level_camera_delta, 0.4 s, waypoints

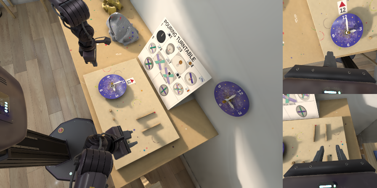R 3 643 90, 55 79 26, 44 0 -90, 39. L -199 611 456, 0 100 0, 12 0 -99, 0. Base. Camera 767, 6 90 43, 100 -7 0

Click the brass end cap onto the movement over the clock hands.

R500500500 L509505493501500492500 B500500500
